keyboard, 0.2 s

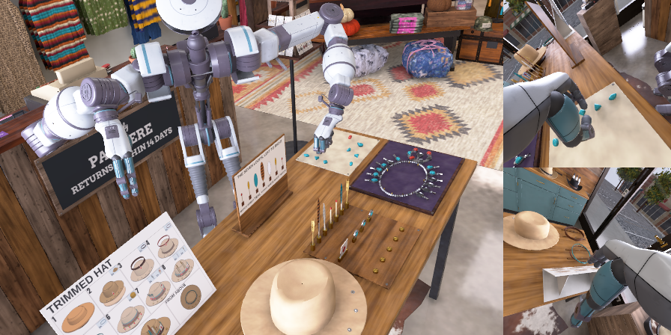R -418 678 1002, 0 100 0, 27 0 -96, 119, tips 21 -14 152, 30 130 154, 6 130 155. L 217 1028 1599, 2 100 3, 60 -4 80, 6, tips 24 -39 133, 26 -77 136, 8 -54 92. Base. Camera 1067, -6 56 83, 100 10 0

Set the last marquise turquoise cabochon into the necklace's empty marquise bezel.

L> a40 f9 w9 q3
